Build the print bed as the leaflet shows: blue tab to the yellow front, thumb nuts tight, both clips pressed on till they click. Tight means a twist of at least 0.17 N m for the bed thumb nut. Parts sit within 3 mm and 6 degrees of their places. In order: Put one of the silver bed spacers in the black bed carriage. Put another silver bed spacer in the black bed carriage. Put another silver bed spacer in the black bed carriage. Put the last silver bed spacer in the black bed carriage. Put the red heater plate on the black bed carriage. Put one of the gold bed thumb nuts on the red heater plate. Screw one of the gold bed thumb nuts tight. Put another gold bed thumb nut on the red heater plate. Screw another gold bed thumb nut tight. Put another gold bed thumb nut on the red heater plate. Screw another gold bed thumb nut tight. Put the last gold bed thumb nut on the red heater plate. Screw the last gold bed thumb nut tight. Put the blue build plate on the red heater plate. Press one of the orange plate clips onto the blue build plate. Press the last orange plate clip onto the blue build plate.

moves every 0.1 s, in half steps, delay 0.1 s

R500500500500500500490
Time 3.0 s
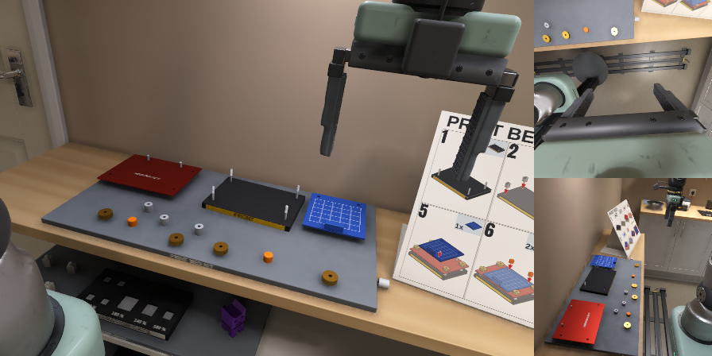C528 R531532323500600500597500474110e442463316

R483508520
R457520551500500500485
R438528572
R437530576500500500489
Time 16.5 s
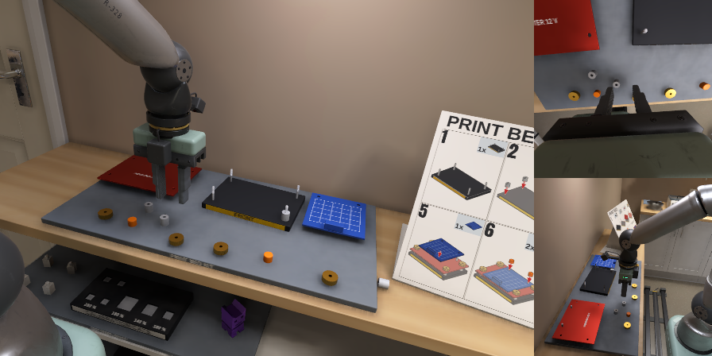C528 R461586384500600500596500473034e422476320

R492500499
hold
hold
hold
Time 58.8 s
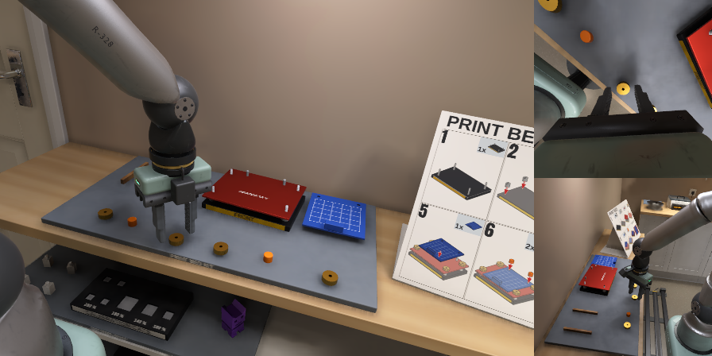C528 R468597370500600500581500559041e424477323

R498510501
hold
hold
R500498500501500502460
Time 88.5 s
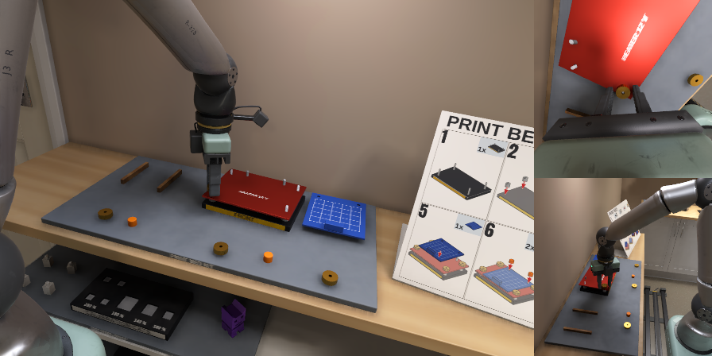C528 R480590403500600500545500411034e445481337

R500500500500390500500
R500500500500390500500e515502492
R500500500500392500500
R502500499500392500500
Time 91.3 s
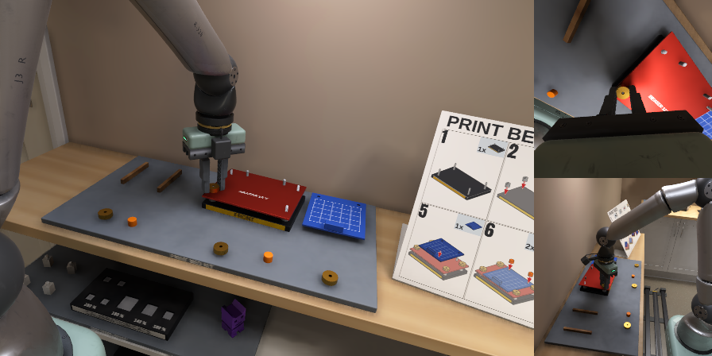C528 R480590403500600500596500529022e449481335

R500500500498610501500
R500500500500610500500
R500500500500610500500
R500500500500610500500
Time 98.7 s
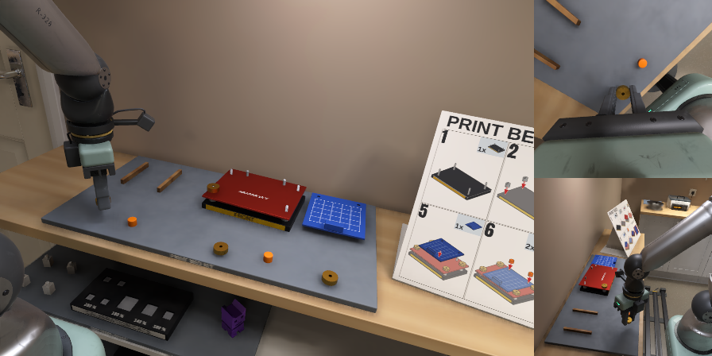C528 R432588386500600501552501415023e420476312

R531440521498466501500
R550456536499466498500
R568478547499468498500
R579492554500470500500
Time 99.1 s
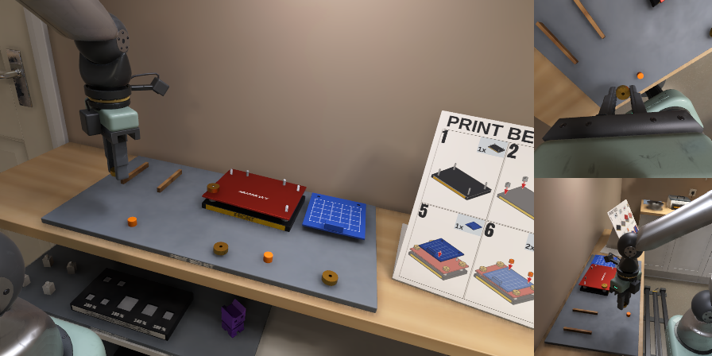C528 R442577393500600500572500431023e422476315

R584498560500470500500
R584500560500470500500
R585500558502470499500
R585500558502472499500
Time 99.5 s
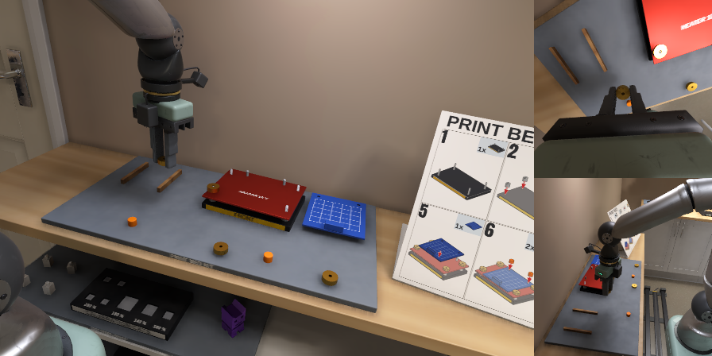C528 R461577406499600500586501449023e432478331

R582498558502472499500
R582498558502470499500e554522556
R584498557500470500500e559526555
R580502555500474500500e554528553
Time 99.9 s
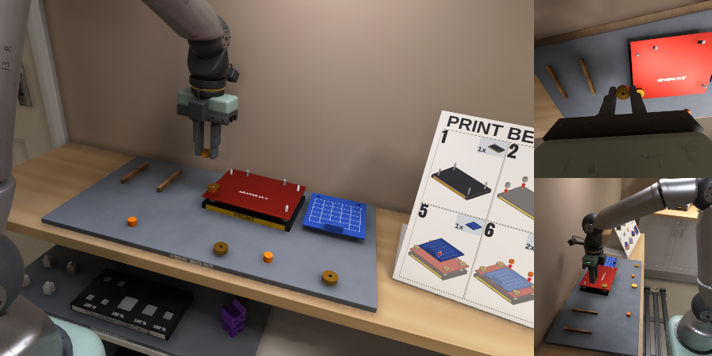C528 R480577418499600500595501470023e444482344

R554508541502482499500e539522538
R527514525502490499500
R508512512
R502508506
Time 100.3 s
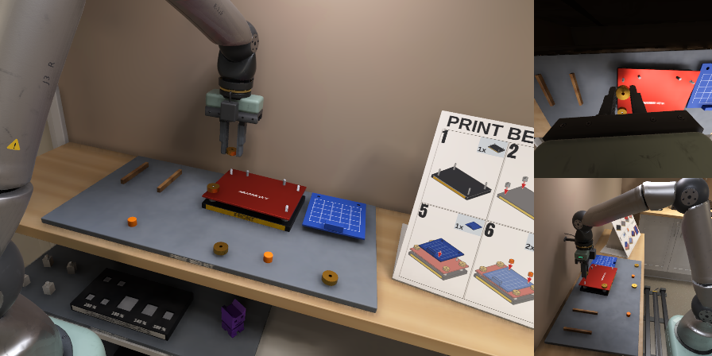C528 R487579425499600500598501479023e450486350

hold
hold
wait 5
R500502500
R500506500
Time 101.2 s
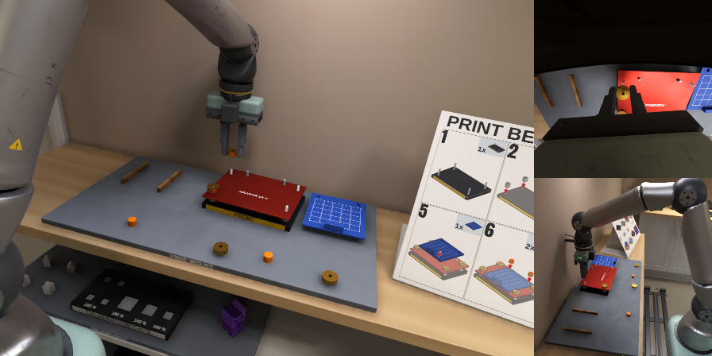C528 R487579425499600500598500479023e450486350

R499510498499502498500
R497512500
R497510500
R500510500
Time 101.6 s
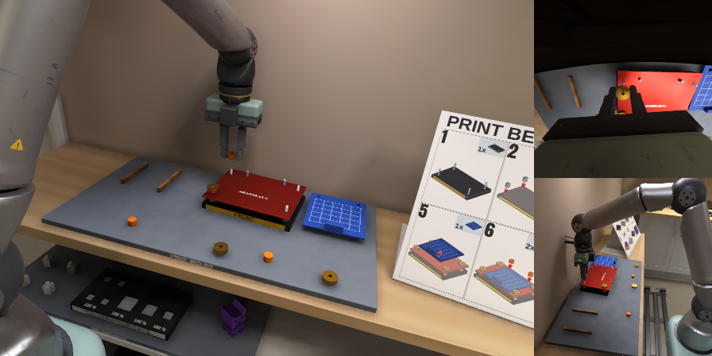C528 R487582425500600499597500478023e450487351

R502510499
R500512500
R500510500
R500510500
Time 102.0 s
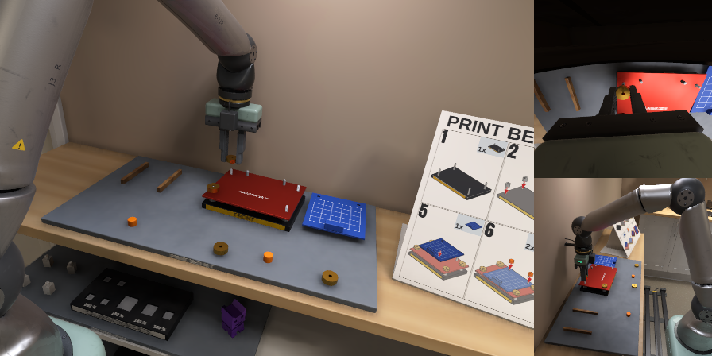C528 R487584425500600499597500478023e451487352

R500510500
R500510500
R500510500
R500512500
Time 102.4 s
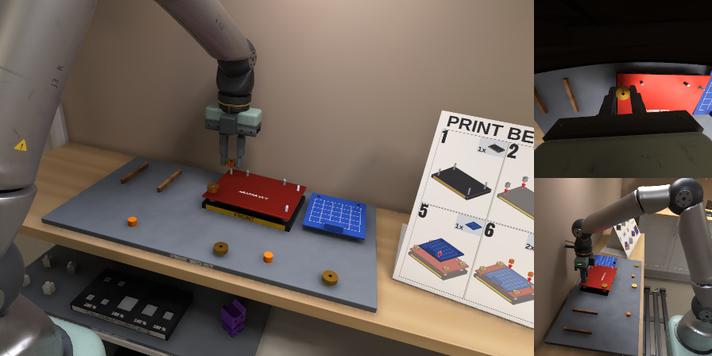C528 R487586425500600499597500478023e451487352

R500512500
R500510500
R500510500
R500510500
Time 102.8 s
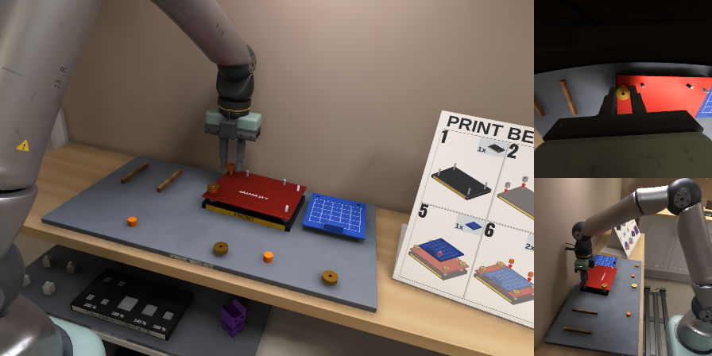C528 R487589425500600499597500478023e452488353

R500508500
hold
hold
R500500500
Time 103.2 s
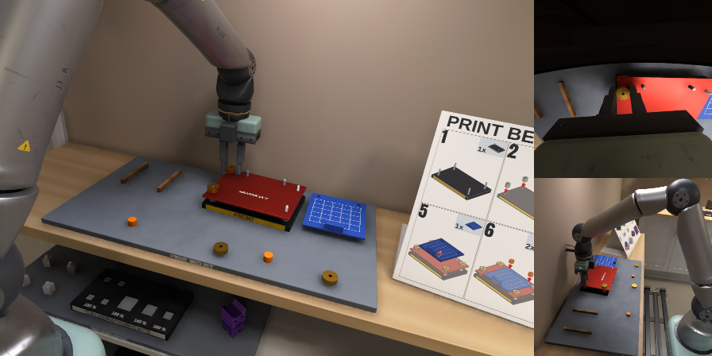C528 R487590425500600499597500478023e452488353

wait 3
R500502500502546499500
R499502498502592499500
R497504500500606500500
R497504500500608500500
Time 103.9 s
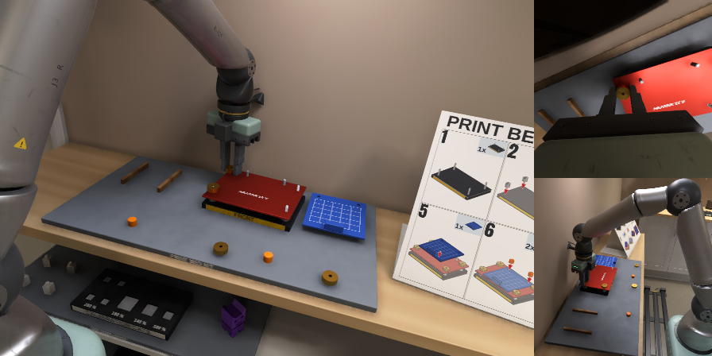C528 R487590425501600500572500430023e449488355

R497504500500608500500
R497504500500608500500
R497504500500610500500
R498504501500610500500
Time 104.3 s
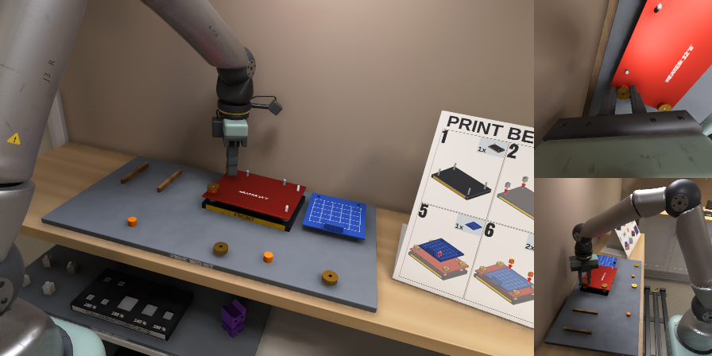C528 R487590425501600500497500400023e445488357

R498504501500608500500
R498504501500594500510
R498502501500518500500
R500500500500434500500
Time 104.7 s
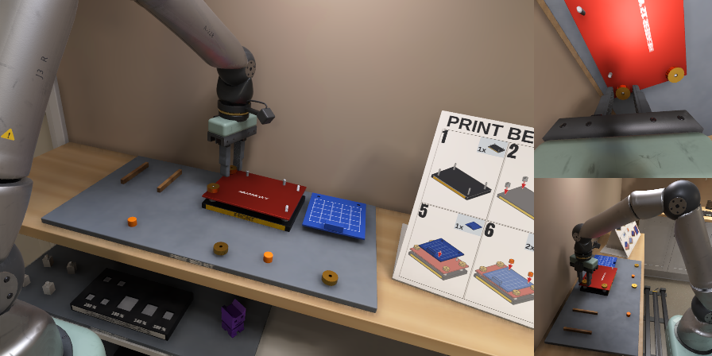C528 R487590425500600499447499415033e443488359

R502498499500396500500
R500498500500390500500
R500498500500390500500
R500498500500390500500
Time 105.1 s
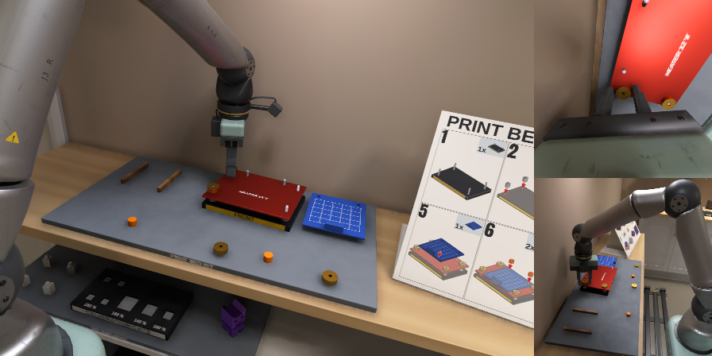C528 R487590425501600500525500403033e446488356

R500498500498390501500
R500498500498406501478
R500500500500484500500
R498500501500566500500
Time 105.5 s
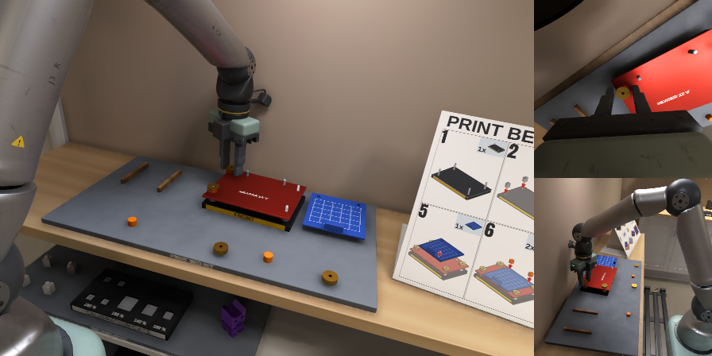C528 R487590425501600500571499429022e449488355

R498502501500604500500e490500506
R498502501502610499500
R500502500502610499500
R498500501500610500500
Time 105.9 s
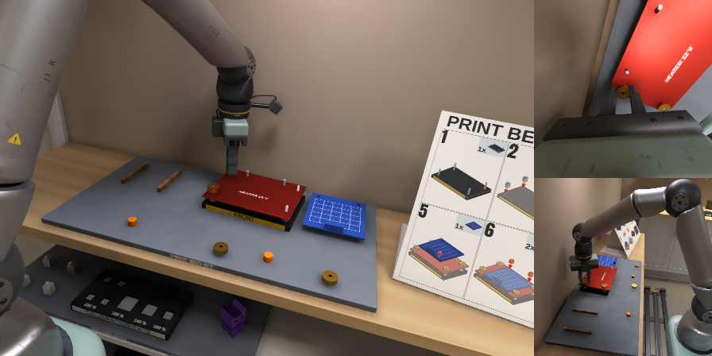C528 R487590425501600500498500400022e446488357

R498502501500610500500
R498502501502602499500
R498500501500564500500
hold
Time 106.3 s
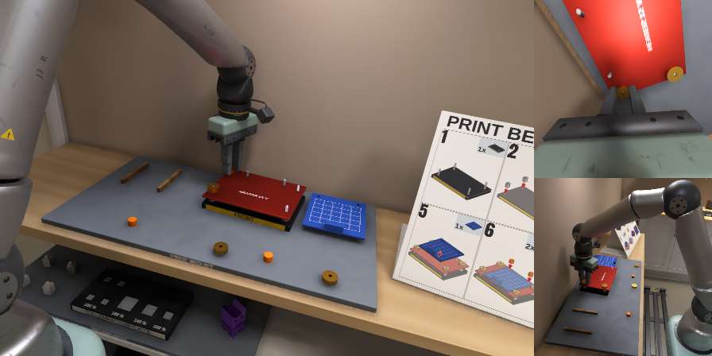C528 R487590425500600499435500424022e442488359

hold
R498500501500500500500
hold
hold
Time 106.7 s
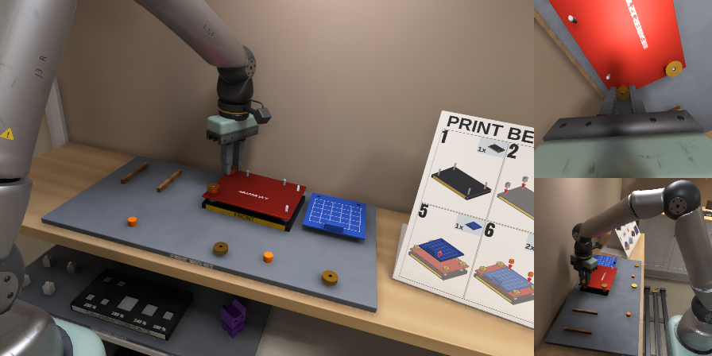C528 R487590425500600499433500426022e442488359

R498500501500452500512
R498500501500406500500
R500500500500390500500
R502500499500388500500
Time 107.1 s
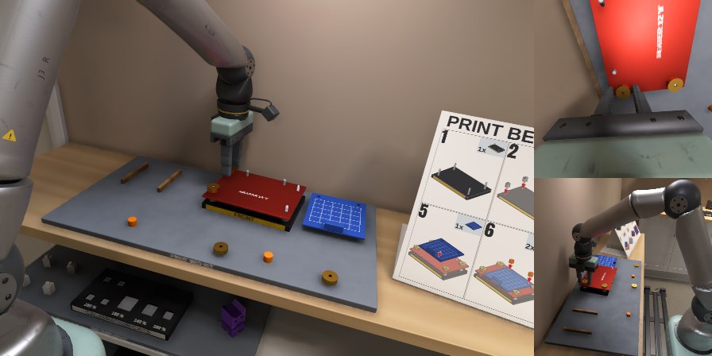C528 R487590425501600500483500402034e445488357

R500500500500390500500
R500500500498390501500
R500500500498390501500
R500500500500390500500
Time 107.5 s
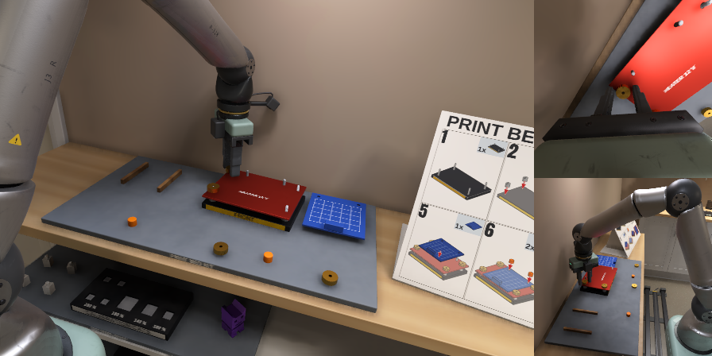C528 R487590425500600500562499422034e448488355

R500500500500390500500
R500500500498392501500
R500502500498392501500
R500500500500390500500
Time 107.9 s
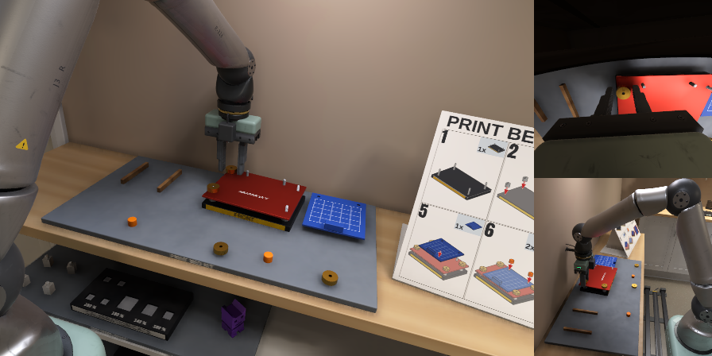C528 R487590425500600499600500493034e452488353

R500500500500390500500e525502486
R500500500500390500500
R502500499500390500500
R500500500500390500500
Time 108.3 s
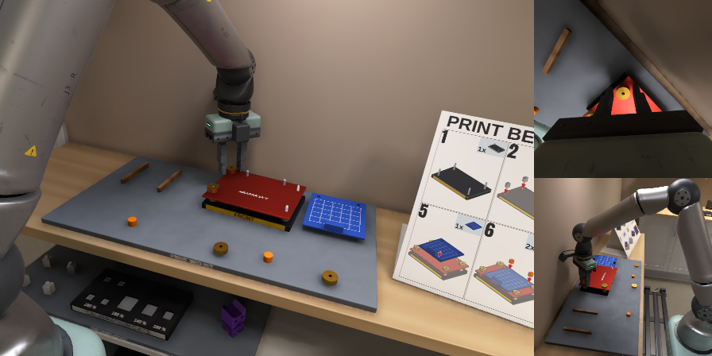C528 R487590425501600500571500570034e457489350

R500500500498392501500
R500500500500392500500
R500500500500390500500
R500500500500406500478
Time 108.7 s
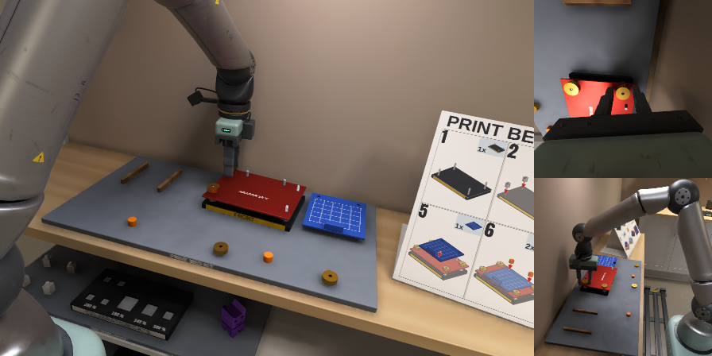C528 R487590424501600500495500600034e462490348

R501500502500484500500
R500500500500566500500
R500500500500604500500
R500500500500610500500
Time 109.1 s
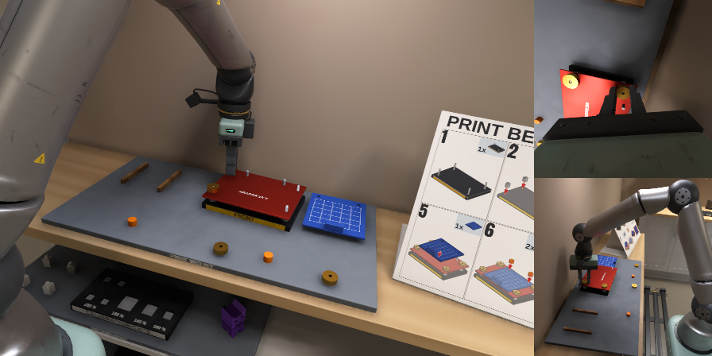C528 R487590425500600500523500597022e460489349

R500500500500610500500
R500500500500610500500
R500500500500610500500
R500500500502610499500
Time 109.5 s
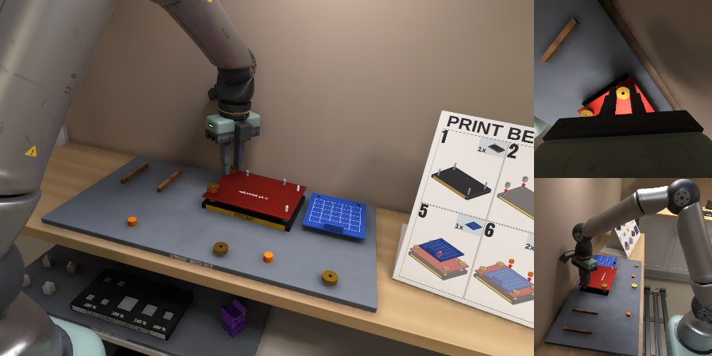C528 R487590425500600500588500548022e455488352

R500500500502610499500
R500500500500610500500
R500500500500608500500
R500500500500608500500
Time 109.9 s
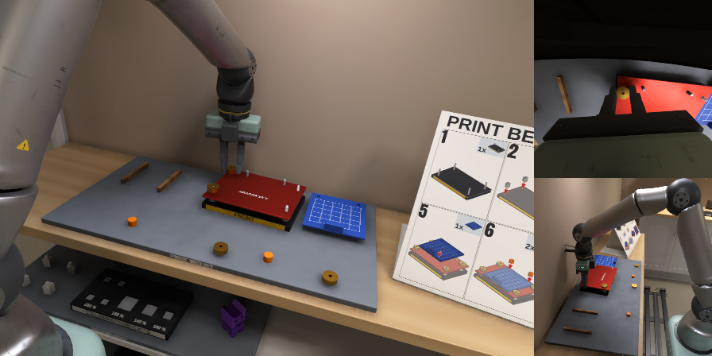C528 R487590425500600500594500467022e451488354

R500500500500610500500
R500500500500610500500
R500500500500610500500e488500508
R498500501500610500500
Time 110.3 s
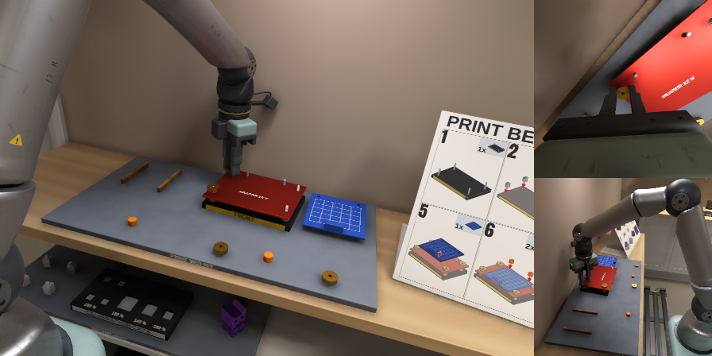C528 R487590425500600500539500408022e447488356

R498500501500610500500
R498500501500610500500
R500500500500610500500
R498500501500602500500
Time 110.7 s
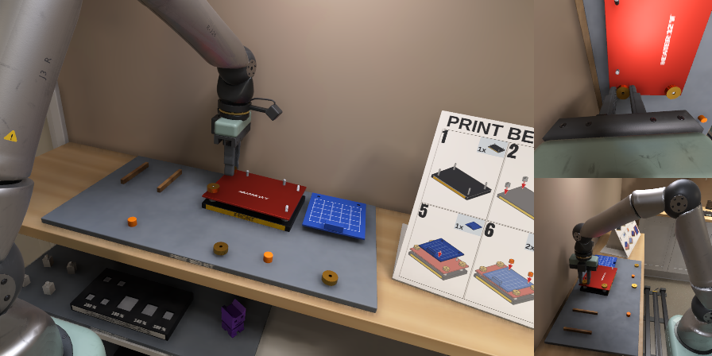C528 R487590425500600500457500410022e444488358

R498500501500562500500
R498500501499522498500
hold
hold
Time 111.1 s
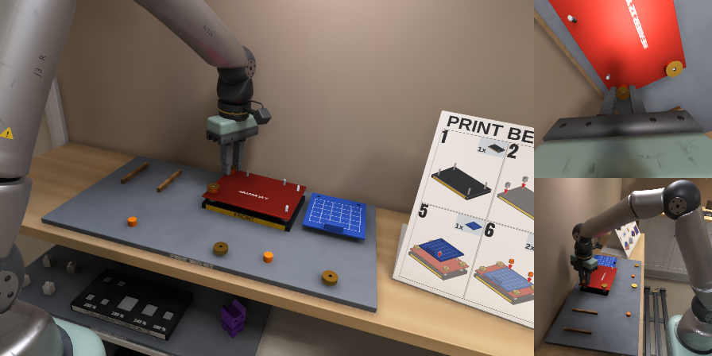C528 R487590425501600499433500426022e442488359

R498500501500452500512
R498500501500404500500
R500500500500390500500
R502500499498390501500
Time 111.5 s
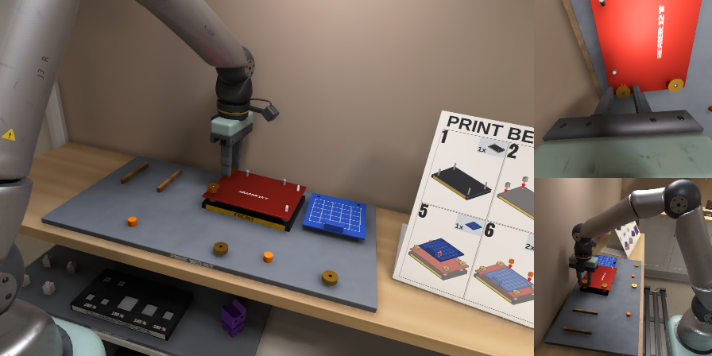C528 R487590425501600500483500401034e444488358

R500500500498390501500
R500500500500390500500
R500500500500390500500
R500500500498390501500
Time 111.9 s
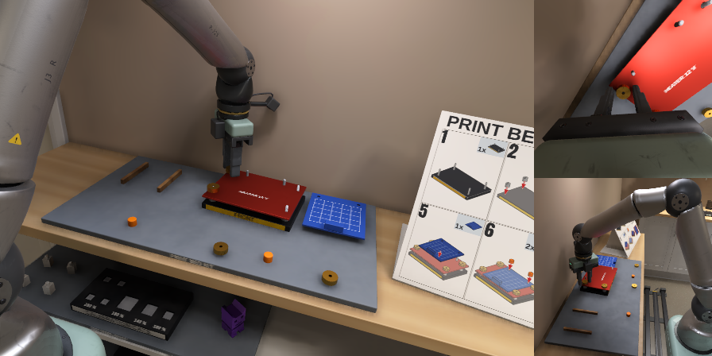C528 R487590425501600500562500422034e448488355

R500500500498390501500
R500500500500390500500
R500500500500392500500e525502486
R500500500500392500500
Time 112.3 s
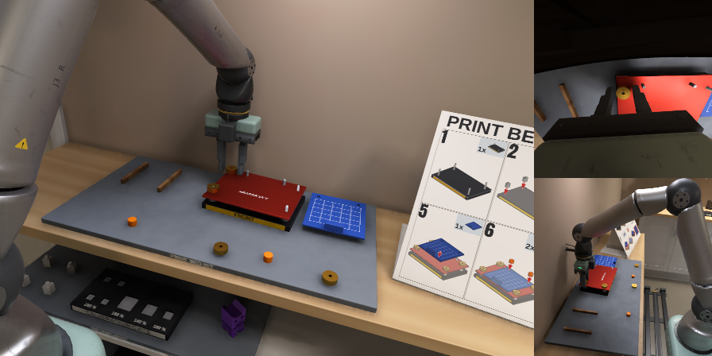C528 R487590425501600500600499494034e453488353

R502500499500390500500
R499500498498390501500
R500500500498390501500
R500500500500390500500
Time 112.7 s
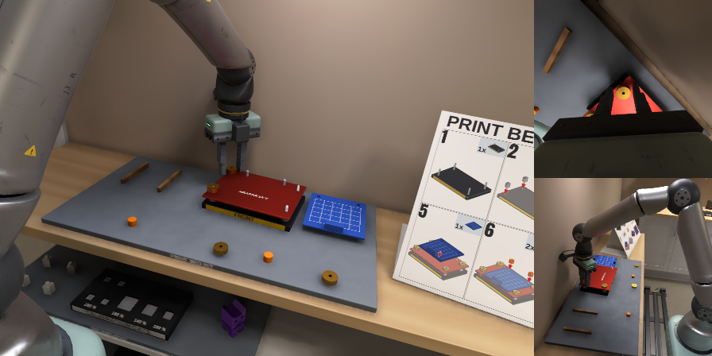C528 R487590425500600499571500570034e457489351

R500502500500392500500
R500502500500392500500
R501500502500390500500
R500498500500406500478
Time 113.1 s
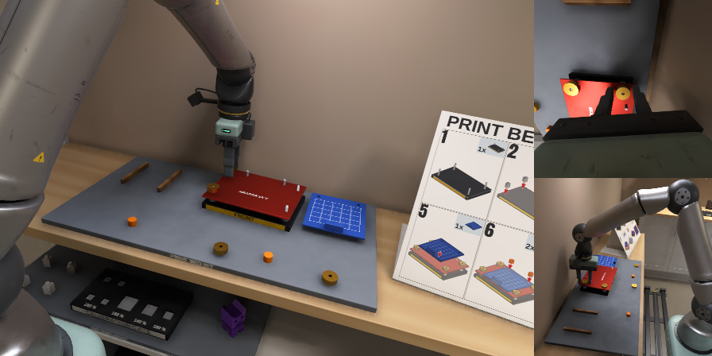C528 R487590425501600500496500600034e462490348

R500500500500484500500
R500502500500566500500
R500502500500604500500
R500502500500610500500
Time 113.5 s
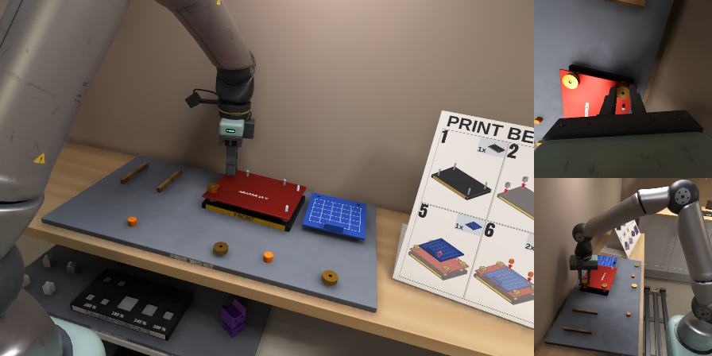C528 R487590425500600500523500597022e460489349

R498502501500610500500
R498502501500610500500
R500502500500610500500
R500502500502610499500
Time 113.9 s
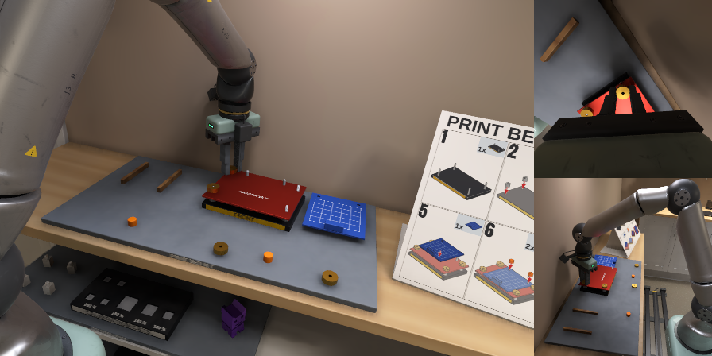C528 R487590425500600500587500548022e455488352

R500502500502610499500
R500502500500610500500
R500502500500610500500
R500502500500610500500
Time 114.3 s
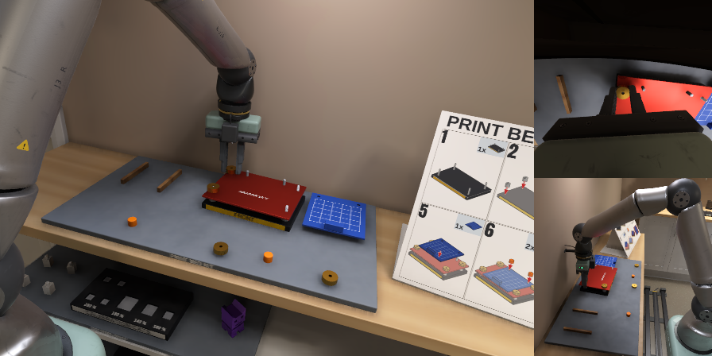C528 R487590425500600500595500467022e451488354

R498502501500610500500
R500502500500610500500e487500506
R500502500500610500500
R500502500500610500500
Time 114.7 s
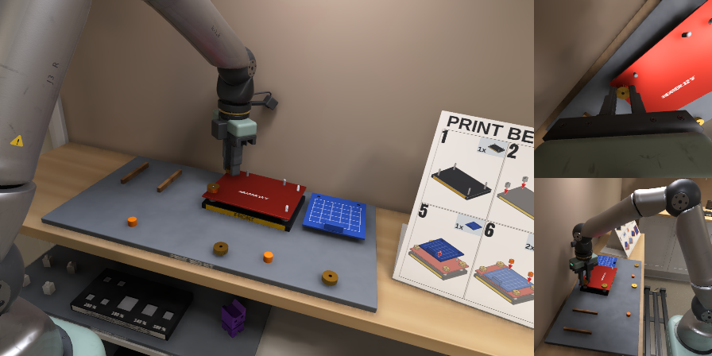C528 R487590425500600500539500408022e448488356

R500502500499610498500
R498502501499610498500
R500502500500610500500
R500502500500602500500
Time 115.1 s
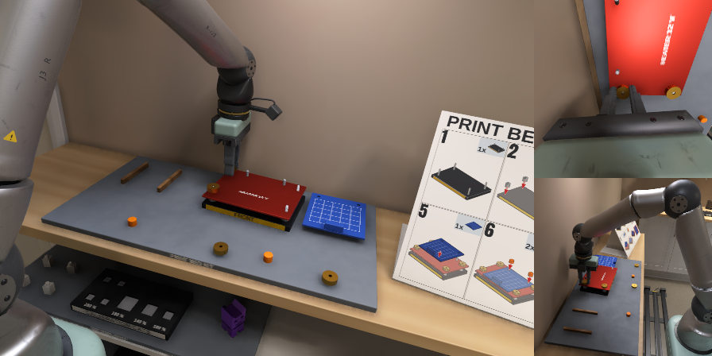C528 R487590425500600500457500410022e443488358

R500500500500562500500
R498500501500522500500
hold
hold
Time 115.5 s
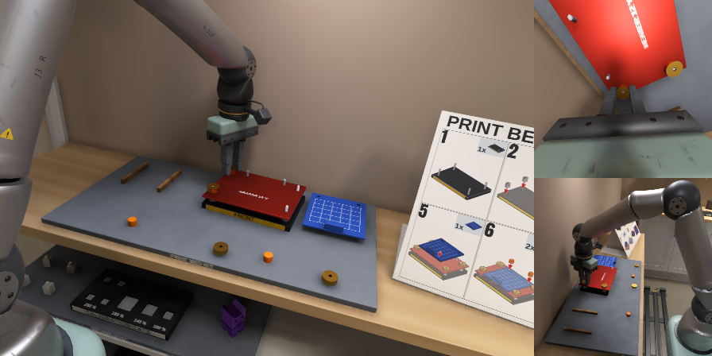C528 R487590425500600500433500425022e442488359

R500500500500452500512
R500500500500406500500
R500500500500392500500
R500500500500390500500
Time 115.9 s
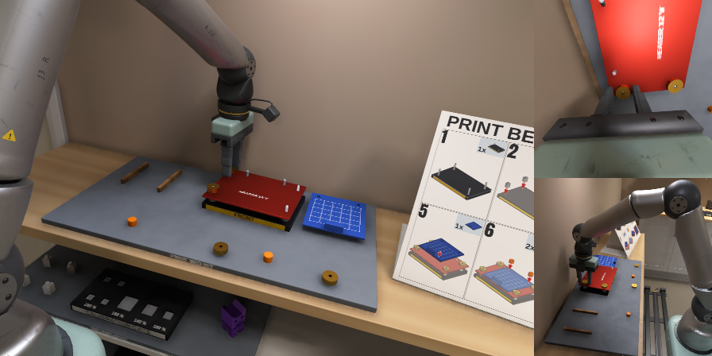C528 R487590425500600500483500401034e444488358

R500500500500390500500
R500500500500390500500
R500500500500390500500
R500500500500390500500
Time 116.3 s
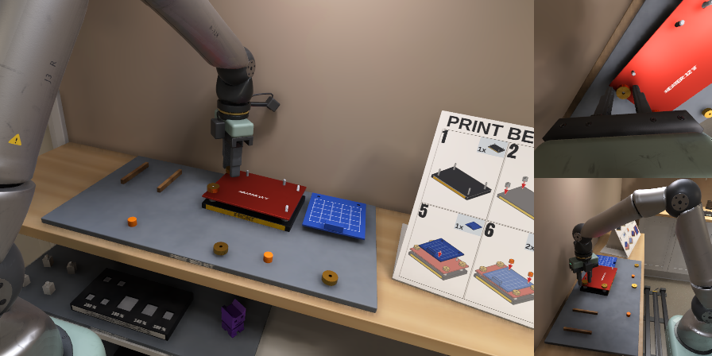C528 R487590425500600500562500422034e448488355

R500500500500392500500
R500500500498392501500e525502489
R500500500498390501500
R502500499500390500500
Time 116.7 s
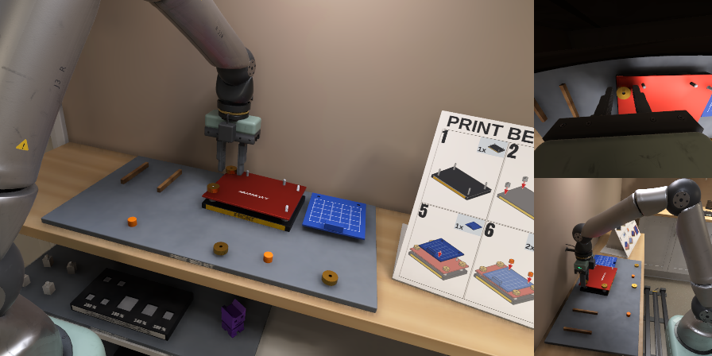C528 R487590425500600500600500494034e453488353

R500500500500390500500
R500502500500392500500
R500502500500390500500
R500500500500390500500
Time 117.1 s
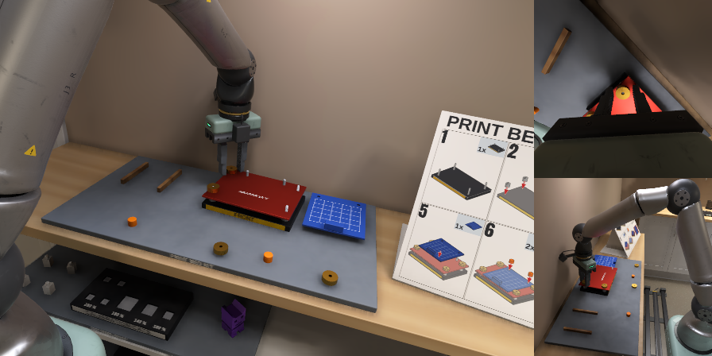C528 R487590425500600500571500570034e457489351

R500500500500392500500
R500500500500392500500
R500500500500390500500
R500500500500406500478
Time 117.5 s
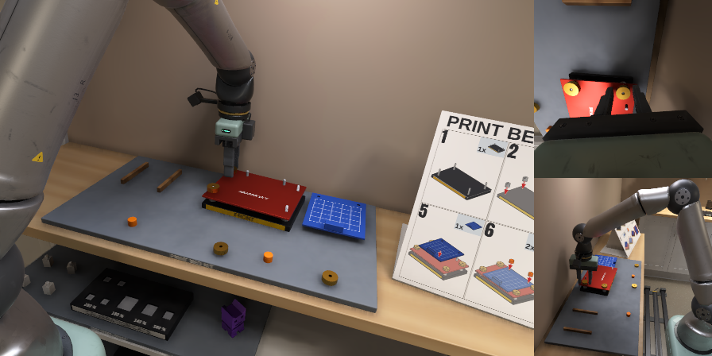C528 R487590425500600500496500600034e461490349

R500500500500484500500
R498500501500566500500
R500500500500602500500
R500500500500610500500
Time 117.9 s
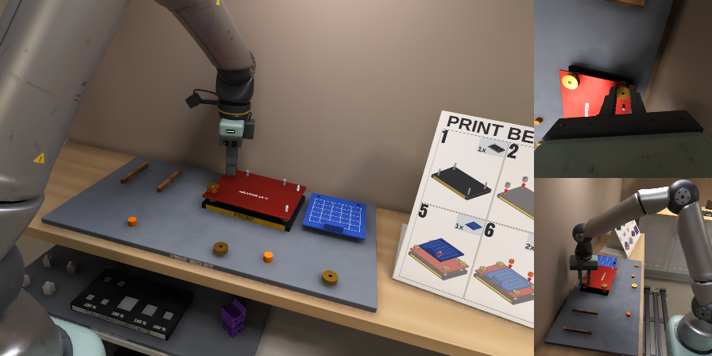C528 R487590425500600500523500597022e460489349

R500500500500610500500
R500500500500610500500
R500500500500610500500
R500500500500610500500e487498506
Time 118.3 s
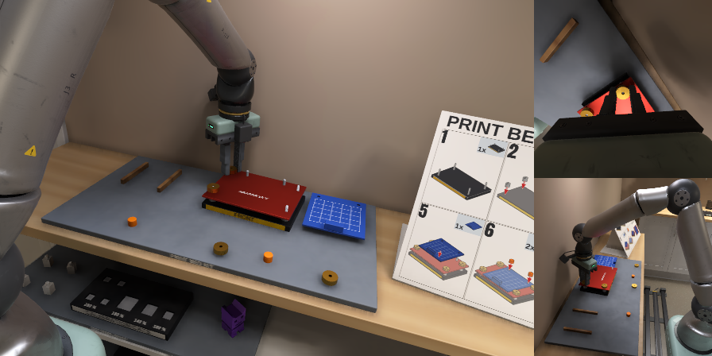C528 R487590425500600500588500548022e455488352

R500500500500610500500
R500500500500610500500
R500500500499608498500
R500500500499608498500
